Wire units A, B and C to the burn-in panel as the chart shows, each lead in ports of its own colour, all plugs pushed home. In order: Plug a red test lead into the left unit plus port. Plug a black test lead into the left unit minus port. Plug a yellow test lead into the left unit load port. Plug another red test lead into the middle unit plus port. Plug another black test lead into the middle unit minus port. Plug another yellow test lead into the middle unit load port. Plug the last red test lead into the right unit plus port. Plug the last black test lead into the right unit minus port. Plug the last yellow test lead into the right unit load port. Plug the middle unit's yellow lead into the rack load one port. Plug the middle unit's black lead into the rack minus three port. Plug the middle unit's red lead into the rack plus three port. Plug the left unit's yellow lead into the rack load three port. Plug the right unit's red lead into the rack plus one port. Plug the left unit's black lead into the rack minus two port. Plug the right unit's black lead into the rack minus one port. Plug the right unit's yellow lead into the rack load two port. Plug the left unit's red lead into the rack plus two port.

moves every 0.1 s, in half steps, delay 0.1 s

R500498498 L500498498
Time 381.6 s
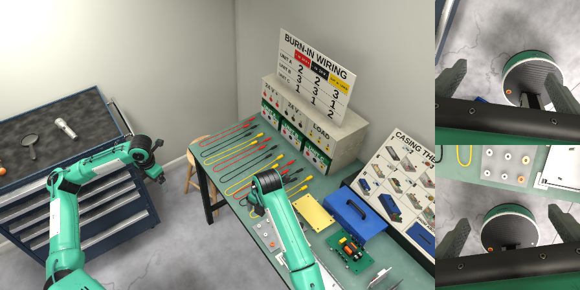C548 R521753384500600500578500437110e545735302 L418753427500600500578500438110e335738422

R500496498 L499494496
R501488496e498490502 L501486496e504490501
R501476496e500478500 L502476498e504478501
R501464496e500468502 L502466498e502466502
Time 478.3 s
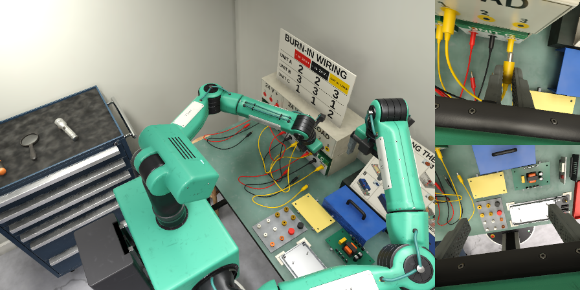C548 R597700397500600500549500413110e588684313 L583758459535591521551500414013e480703488

L517524511
L503508505
hold
hold
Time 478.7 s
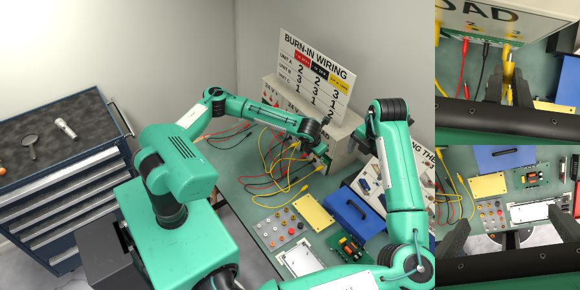C548 R597700397500600500549500413110e588684313 L585761461536591521551500414013e481705487

hold
hold
hold
L507494503
L514490507
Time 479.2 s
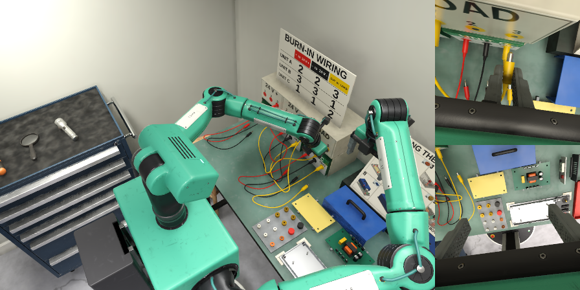C548 R597700397500600500549500413110e588684313 L586761461535591521551500414013e481705487

L516492507
L513496505
L511498506
L511498506
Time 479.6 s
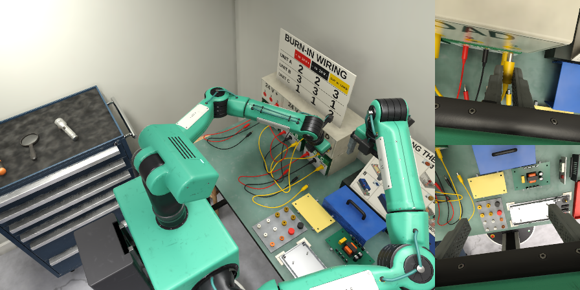C548 R597700397500600500549500413110e588684313 L589760463535591521551500414013e483705486

L511498506
L513498505
L519496510
L521496512
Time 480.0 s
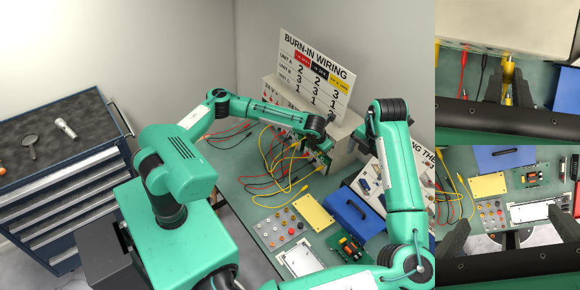C548 R597700397500600500549500413110e588684313 L591760465535592521551500414013e485705484

L517496511
hold
hold
L505496503
L500496500502500498514
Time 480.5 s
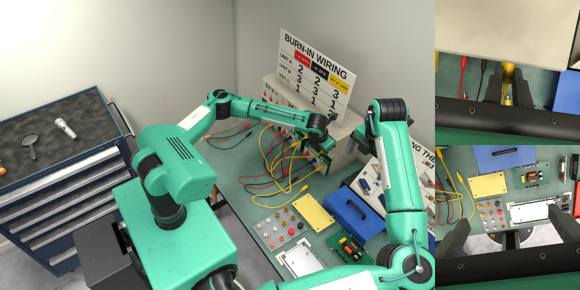C548 R597700397500600500549500413110e588684313 L592760465534592520551500414013e486705484

L500496500502500498508
L495494497
L486474491e493484506
L473456487
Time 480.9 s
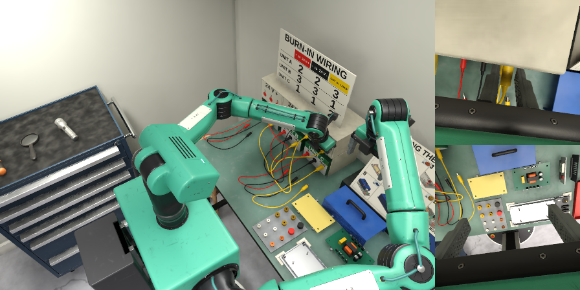C548 R598701397500600500549500413110e588684313 L593760465535591521551500414021e485704485

L445460491495500507500
L418476497491500516500
L400490503489500523500
L393496505485500526503e449492527
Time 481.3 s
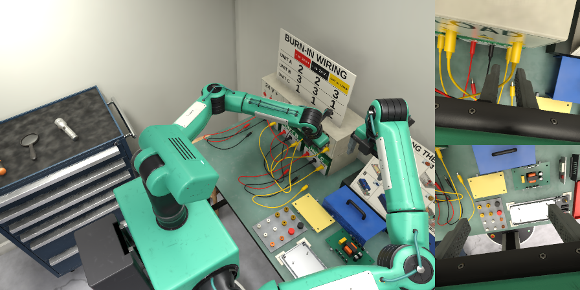C548 R597700397500600500549500413110e588684313 L580753464529594517550500414021e476701490

L391500505485500526500
L395500506485500526494
L411502503488500521500
L433500502491500516500
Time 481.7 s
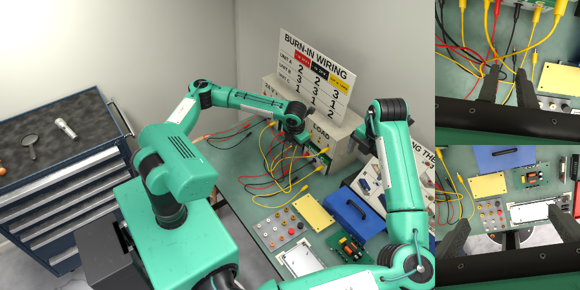C548 R597700397500600500549500413110e588684313 L558753465512599507550500414018e464700496

L463500500
L487498499497500505500
hold
hold
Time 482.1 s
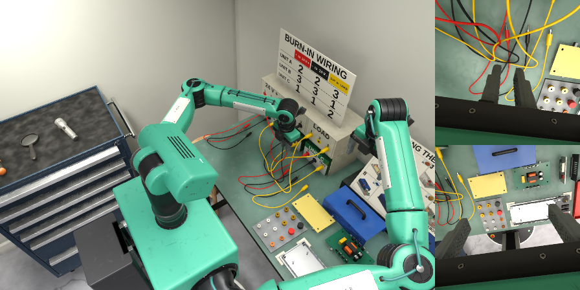C548 R597700397500600500549500413110e588684313 L552753465507600504550500414018e461700496

L508520500505494495481
L519544504510488488500
L517572502515484483500e503528497
L511590502516480480500e498534498
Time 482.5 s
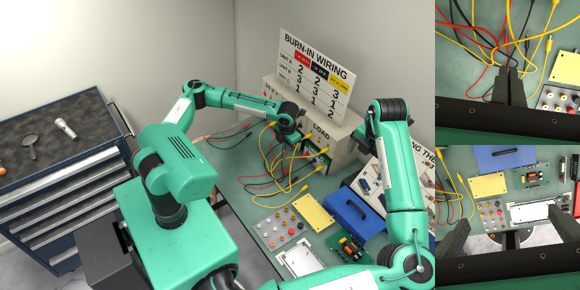C548 R597700397500600500549500413110e588684313 L555760466512599509555501417000e462704496

L502602500516478478500
L500602498516480478500
L498598498516482478500
L497592497514484481500
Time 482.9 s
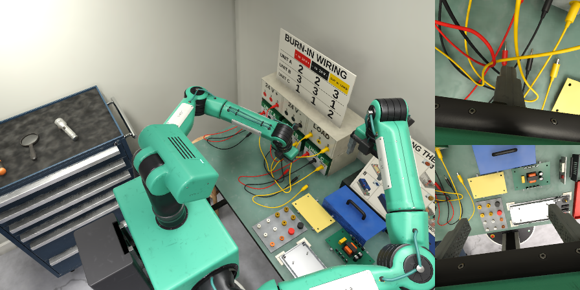C548 R597700397500600500549500413110e588684313 L555781467524594523567501426000e461714495

L497576497510490488500e508540488
L500556500
L506528509
L510508516500500500519
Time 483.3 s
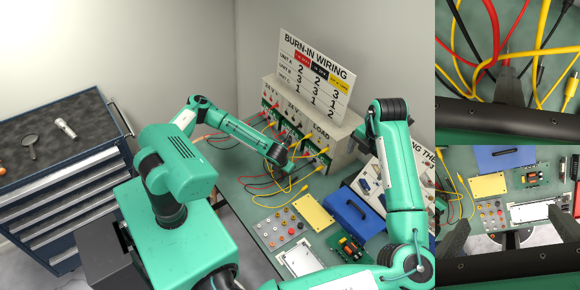C548 R597700397500600500549500413110e588684313 L556796467529591530571500430000e462721493

L507498513
hold
hold
L500498498
L500506500
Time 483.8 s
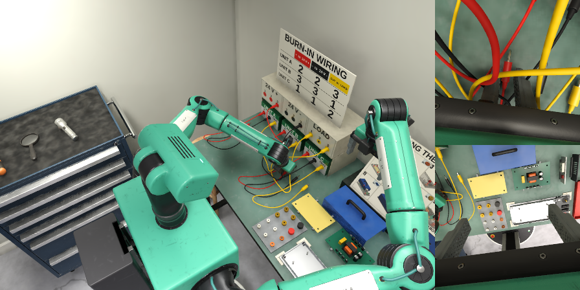C548 R597700397500600500549500413110e588684313 L557796469529591530571500430019e462720493

L500516500
L498518498
L497514497
hold
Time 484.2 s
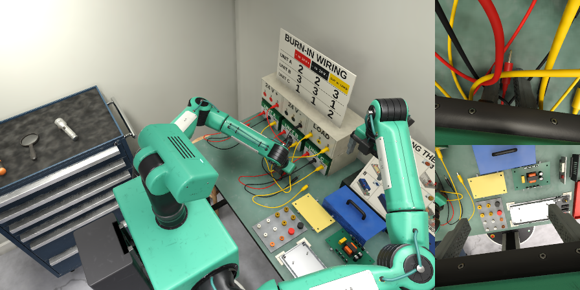C548 R597700397500600500549500413110e588684313 L557800469529591530572500430019e462722493

hold
hold
L500500498500500500488
hold
hold
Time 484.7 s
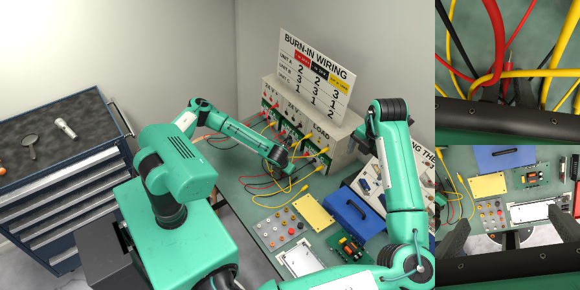C548 R597700397500600500549500413110e588684313 L557800469529591530571500430012e462722493

hold
hold
hold
L479494480
L461484459e489492506
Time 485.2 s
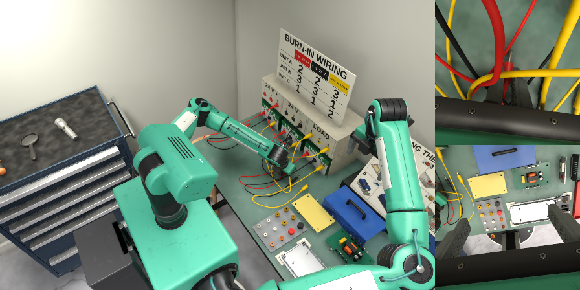C548 R597700397500600500549500413110e588684313 L557800469529591530572500430011e461722493

L455460454500504500500
L463434461500508500500
L478410472500514500500
L489398486500518502500
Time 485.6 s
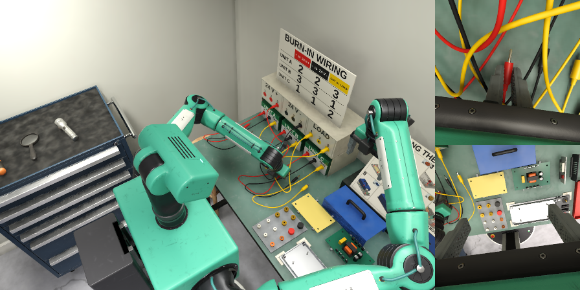C548 R597700397500600500549500413110e588684313 L549790461531591529569500427011e457717496

L496390493500518502500e488446513
L497390495500518500500e488444511
L494396499500520500500e482448510
L492406510500518500500e475458509
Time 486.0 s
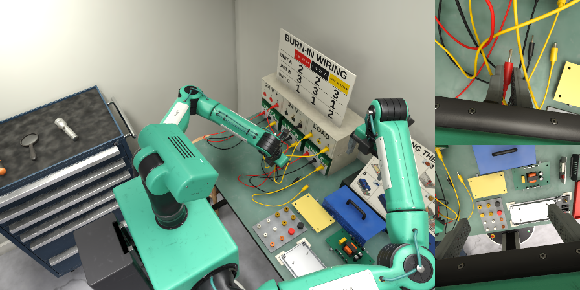C548 R597700397500600500549500413110e588683313 L548768459534591524558500419011e453706499

L488426529500514500500e465468510
L484448550e457478509
L480470576500504500500e443482510
L477484591
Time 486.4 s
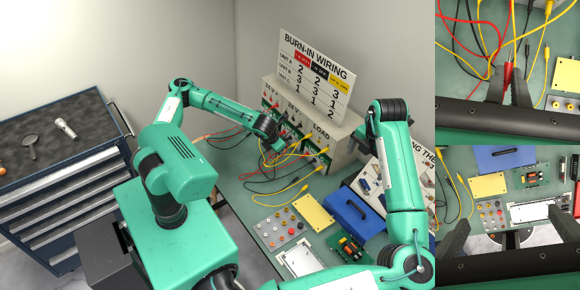C548 R597700397500600500549500413110e588684313 L545754467536591521551500414011e443700501

L474494600
L473496604
L474500606
L473500604
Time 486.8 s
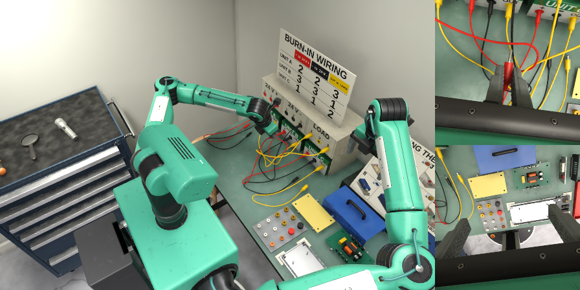C548 R597700397500600500549500413110e588684313 L540753489536591521550500413011e429700502

L475498604e465492499
L473498604
L473496604
L473498604
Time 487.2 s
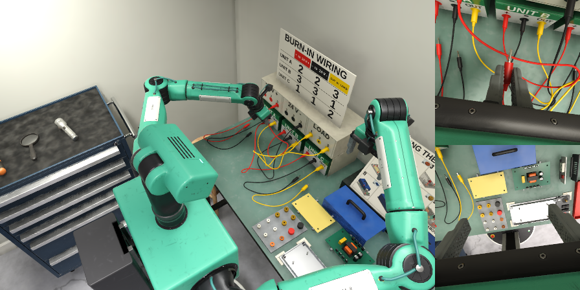C548 R597700397500600500549500413110e588684313 L534753511536591521550500413011e421699501

L473498604
L475498602
L475496602
L475498602e511496502
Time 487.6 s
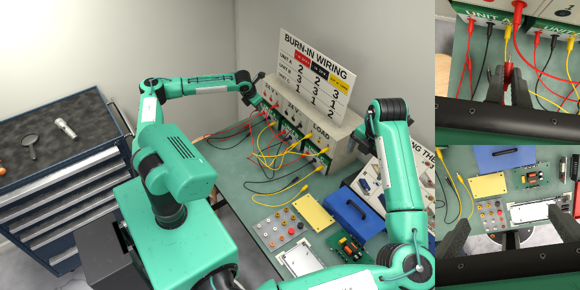C548 R597700397500600500549500413110e588684313 L529754534536591521550500413011e418700501

L482508596502498500500
L491516584
L508528556
L522528528
